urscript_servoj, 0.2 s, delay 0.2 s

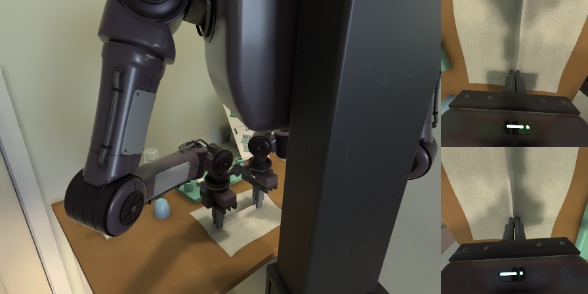R joints -11 11 -32 98 -24 -82 -54, 305 -54 14, 0 1 -100, 93 38 0, 2. L joints -19 21 -33 107 -33 -78 2, 246 91 14, 0 0 -100, -92 -38 0, 2. Torso joints 842. Base. Camera -399 250 556, 88 -23 -41, -26 -97 -1
servoj([-0.1961, 0.1921, -0.5639, 1.7145, -0.4218, -1.4273, -0.9505]) # right
rq_move(250) # right
servoj([-0.3250, 0.3707, -0.5707, 1.8678, -0.5705, -1.3543, 0.0412]) # left
rq_move(250) # left
set_torso([0.842])
set_base([0.000, 0.000, 0.0000])

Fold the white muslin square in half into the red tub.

servoj([-0.1902, 0.1953, -0.5740, 1.7005, -0.4067, -1.4163, -0.9555]) # right
rq_move(255) # right
servoj([-0.3142, 0.3793, -0.5863, 1.8549, -0.5676, -1.3423, 0.0534]) # left
rq_move(255) # left
set_torso([0.873])
set_base([0.000, 0.000, -0.0001])
